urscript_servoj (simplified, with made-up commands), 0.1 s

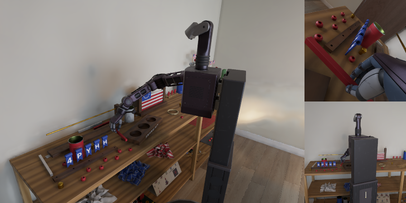R joints 74 20 -106 72 98 -29 -26, 535 35 59, 1 1 -100, 34 94 1, 7, tips 14 29 104, 18 49 106, 4 48 105, -10 46 102, -23 46 92. Torso joints 769. Base. Camera -113 940 701, 38 -85 -37, -91 -42 3
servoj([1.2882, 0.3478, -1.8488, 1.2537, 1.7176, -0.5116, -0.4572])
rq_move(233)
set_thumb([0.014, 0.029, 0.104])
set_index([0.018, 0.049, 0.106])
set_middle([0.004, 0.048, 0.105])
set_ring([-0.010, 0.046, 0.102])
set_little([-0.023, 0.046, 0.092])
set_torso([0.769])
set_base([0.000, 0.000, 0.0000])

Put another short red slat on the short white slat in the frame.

servoj([1.3831, 0.4612, -1.9205, 1.4226, 1.5678, -0.4561, -0.1629])
rq_move(255)
set_thumb([0.013, 0.039, 0.101])
set_index([0.017, 0.041, 0.103])
set_middle([0.004, 0.047, 0.104])
set_ring([-0.010, 0.044, 0.101])
set_base([0.000, 0.000, 0.0001])
